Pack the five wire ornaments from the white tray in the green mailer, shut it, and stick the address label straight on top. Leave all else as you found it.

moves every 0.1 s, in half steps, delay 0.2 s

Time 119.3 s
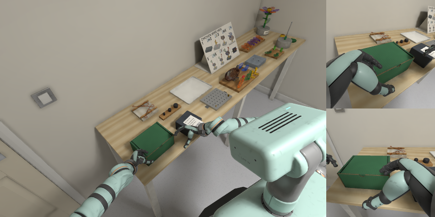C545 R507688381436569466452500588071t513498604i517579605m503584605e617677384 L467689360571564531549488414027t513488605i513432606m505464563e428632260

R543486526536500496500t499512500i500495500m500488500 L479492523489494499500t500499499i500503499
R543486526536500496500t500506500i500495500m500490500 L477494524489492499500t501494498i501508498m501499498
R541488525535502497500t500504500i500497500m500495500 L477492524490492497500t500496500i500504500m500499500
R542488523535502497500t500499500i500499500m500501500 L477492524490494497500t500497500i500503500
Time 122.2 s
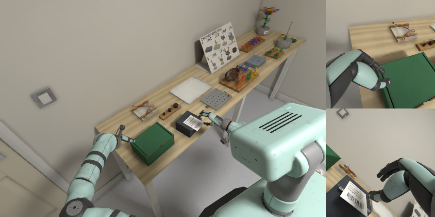C545 R539688411446567551451426546036t513515605i517564605m504564605e649674374 L446686382570568522561458433006t513474604i513448605m505463563e430632283

R497552501
R493540505
R487526512
R484512514e478504512
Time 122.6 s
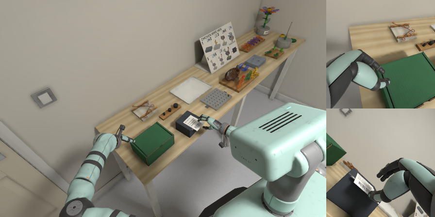C545 R538699412445567551451426545036t513515605i517564605m504564605e647681370 L446686382570568522561458433006t513474604i513448605m505463563e430632283

R484502514e478496516
R489498508e487498509
R497496501e494500504
Re499500502
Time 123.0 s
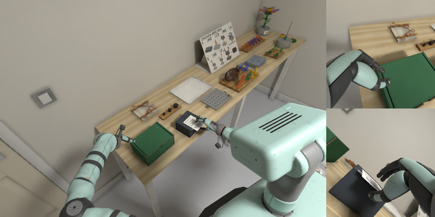C545 R535703415446567551451426545036t513515605i517563605m504564605e643683371 L446686382570568522561458433006t513474604i513448605m505463563e430632283

hold
Rt500503500i500497500m500497500
Rt500505500i500495500m500495500
Rt500505500
Rt500505500i500495500m500495500
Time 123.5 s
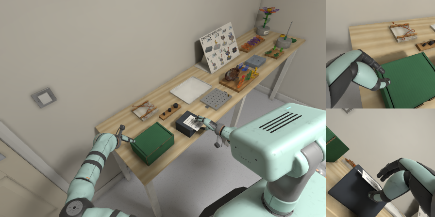C545 R534703416446567551451426545034t513516605i517563605m504563605e643683371 L446686382570568522561458433006t513474604i513448605m505463563e430632283

Rt500504500i500495500m500495500
Rt500505500i500495500m500495500
Rt500505500i500495500m500495500
Rt500505500i500495500m500495500
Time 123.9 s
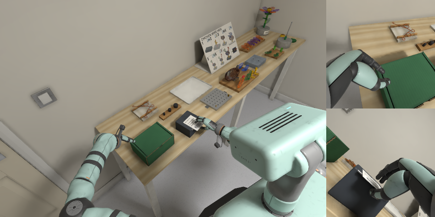C545 R534703416446567551451426545023t513521605i517557605m504557605e643683371 L446686382570568522561458433006t513474604i513448605m505463563e430632283

Rt500505500i500495500m500495500
Rt500505500i500495500m500495500
Rt500505500i500495500m500495500
Rt500505500i500495500m500495500
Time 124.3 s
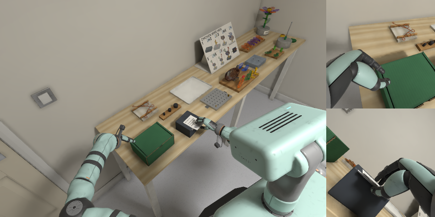C545 R534703416446567551451426545011t513527605i517551605m504551605e643683371 L446686382570568522561458433006t513474604i513448605m505463563e430632283

Rt500505500i500494500m500495500
Rt500505500m500495500
Rt500504499i500497499m500499499
Rt501509497i500494497m500497498
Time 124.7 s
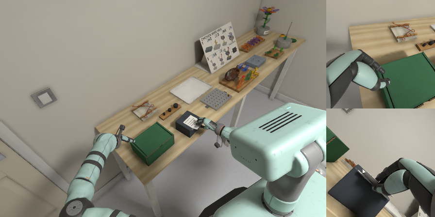C545 R534703416446567551451426545001t513532605i517546606m504545606e643683371 L446686382570568522561458433006t513474604i513448605m505463563e430632283

Rt502513494i499492495m500495496
hold
Ri499492495
R504498497
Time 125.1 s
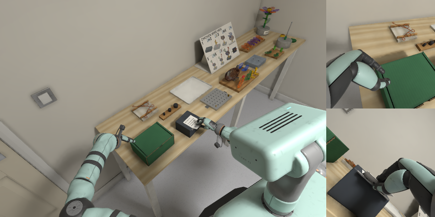C545 R534703416445567551451425545000t513535604i517544606m503545605e643683371 L446686382570568522561458433006t513474604i513448605m505463563e430632283

Rt501510496
R504498496
hold
R507496495
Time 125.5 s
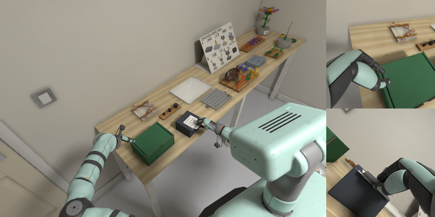C545 R534703416446567551451426545000t513535604i517545605m503545605e643683371 L446686382571568522561458433006t513474604i513448605m505463563e430632283

hold
R508496493
hold
R509496491
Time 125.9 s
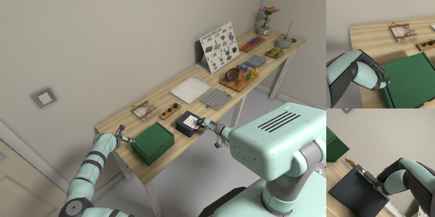C545 R534703415446567551451426545000t513536604i517545605m503545605e643683371 L446686382571567522561458433006t513474604i513448605m505463563e430632283

hold
R509496491
R506500496
hold
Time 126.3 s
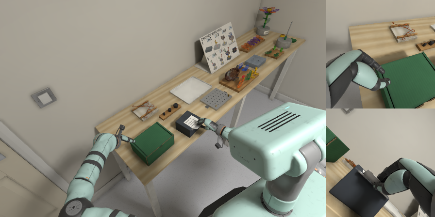C545 R535703414445567551451425545000t513536603i517545605m503545605e644683371 L446686382571568522561458433006t513474604i513448605m505463563e430632283

hold
hold
R501496498
R502480496
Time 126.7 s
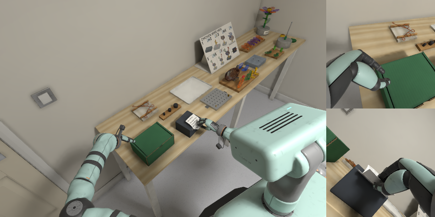C545 R536703414446567551451426545000t513536603i517544605m503545605e645683370 L446686382571568522561458433006t513474604i513448605m505463563e430632283

R505462494
R510450489
R514442485
R520432483
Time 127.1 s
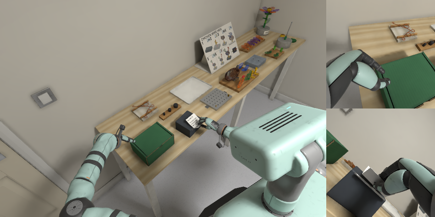C545 R537700414446567551451426546000t513536603i517544605m503544604e646681371 L446686382570568522561458433006t513474604i513448605m505463563e430632283

R514428480e515450519
R480438477
R443454476500502500500t500509497
R413470476
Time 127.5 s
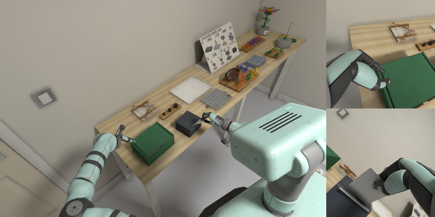C545 R540686410446567551451426546000t513536603i517544605m503544604e650672374 L446686382570568522561458433006t513474604i513448605m505463563e430632283

R400482476502502501500e386542526
R398488475501504503500e382538517
R398488476501504503500e381530509
R398488476502504501500e381522500
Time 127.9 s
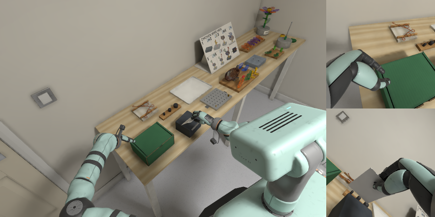C545 R522679405446567552452426546000t513536604i516544605m503544604e631678381 L446686382570568522561458433006t513474604i513448605m505463563e430632283

R398488476e385514493
R400486476502502501500e387504488
R400488476501504503500e390498483
R399488478501504503500e393490477
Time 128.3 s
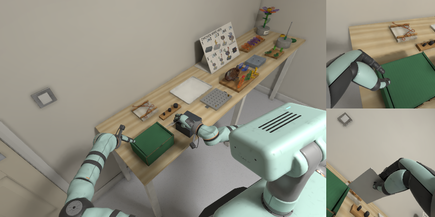C545 R499677401448566554454425547000t513536604i516544605m503544604e605683381 L446686382570568522561458433006t513474604i513448605m505463563e430632283

R403488480e401482475
R420490482502502501500e419480475
R442492486e439484478
R471494492501502503500e468490488
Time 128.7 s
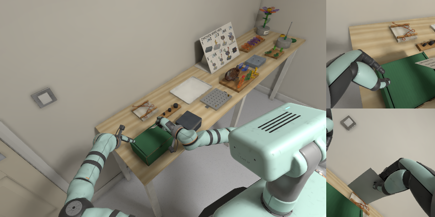C545 R477675396448565555455424548000t513536604i516544605m503544604e581681377 L446686382571568522561458433006t513474604i513448605m505463563e430632283

hold
hold
hold
R506518496503496499500
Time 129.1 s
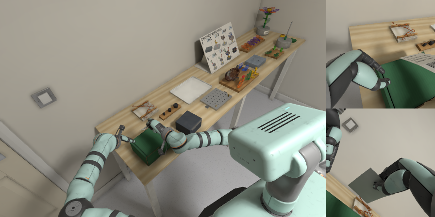C545 R468675394449565556456424548000t513536604i516544605m503544604e573679374 L446686382571568522561458433006t513474604i513448605m505463563e430632283

R508538493504492497500
R508544493502490496500
R508542493502492496500
R511534492
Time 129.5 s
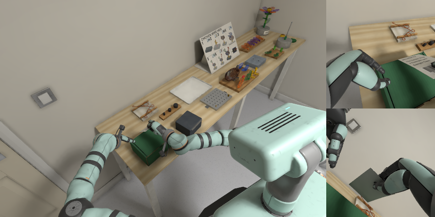C545 R469679394448564556454423545000t513536604i516544605m503544604e575680374 L446686382571567522561458433006t513474604i513448605m505463563e430632283

R514528489 L506498501
R513526487e511510496 L521500515
R513526487 L540502531500498500500
R514526489 L557504547e518498554
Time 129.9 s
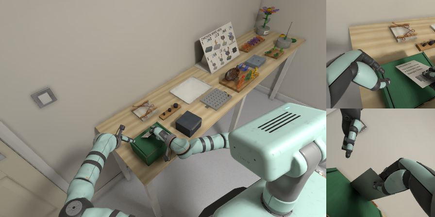C545 R470688392447565555452424543000t513536604i516544605m503544604e579684373 L446686382571568522561458433006t513474604i513448605m505463563e430632283

R511524492 L565508553e522500563
R506512496 L556518544e521510556
L539530529
R502496496 L522530513
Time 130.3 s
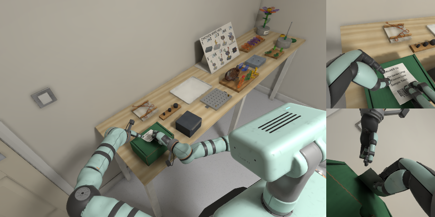C545 R473694390447565555452424543000t513536604i516544605m503544604e581687372 L457688392571567522561457433006t513474604i513447605m505463563e434632293

L508530502
L501524498
L503518499
hold
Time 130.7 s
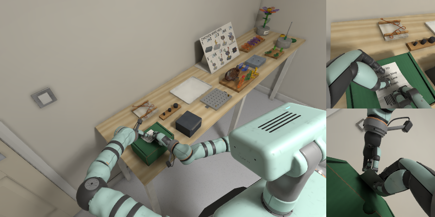C545 R473695390447565555452424543000t513536604i516544605m503544604e581687371 L462695396570567522561458433006t513474604i513447605m505463563e436635299

hold
Li499496501
hold
Rt499507498i500494498m501497499 Li499495502
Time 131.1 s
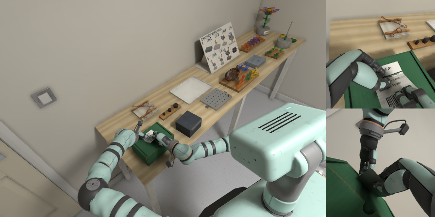C545 R473695390447565555452424543000t513536604i516544605m503544604e581687371 L462698396570567522562458433005t513474604i513450604m505463563e436637299

Rt500502499i500498499m500499499
Rt500499500i500501500m500501500 L504502497i499494502
Rt500499500i500501500 Li498494501
Rt500498500i500502500m500502500 Li498493501
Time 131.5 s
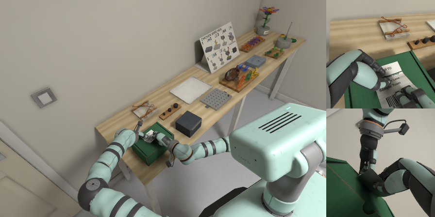C545 R473695389447565555452424543000t512535604i516545605m504544605e581687371 L462698396570567523562458433005t513474604i513450605m505463563e436637299

Rt500497500i500503500m500503500 Li498492501
Rt500493500i500505500m500506500 Li498492502
Rt500492500i500505500m500506500 Li498491502
Rt500492500i501504500
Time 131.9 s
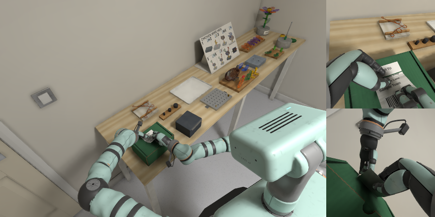C545 R473695390447565555452424543001t513533604i517547605m503546605e581687371 L462698396570567523562458433005t513474604i513450605m505463563e436637299

Rt500494501m500502501 Li498490502
Ri501501501
Li498489502
hold
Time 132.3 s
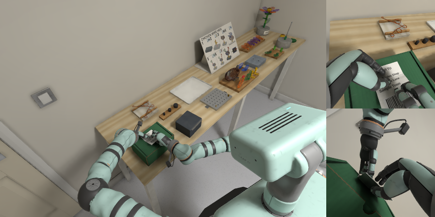C545 R473695390447565555452424543015t513525604i517552605m503552605e581687371 L462698396570567523562458433005t513474604i513450605m505463563e436637299

Li498488501
Rt499501500
Rt499502499
Li498488502
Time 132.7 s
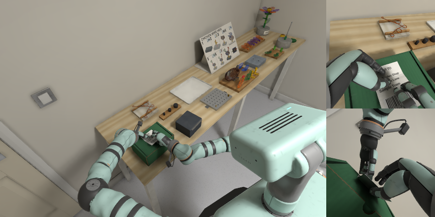C545 R473695389447565555452424543017t513523605i518552606m503552605e581687371 L462697396570567523562458433006t513474604i513449605m505463563e436637299

R504496496t499502499 Li498487502
R513496488 Li497487502
R522496480
R526494475t500501500 Li497486502
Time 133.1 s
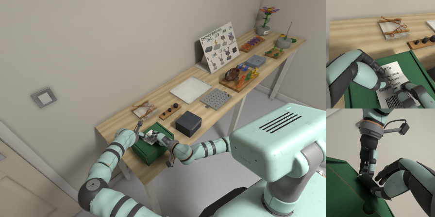C545 R473695389447565555452424543015t513525604i518552606m503552605e581687371 L462698396571567523561458433006t513474604i513449604m505463563e436637299

R522496478 Li497486502
R519498480
R517498484
Re505500503 Li497487502
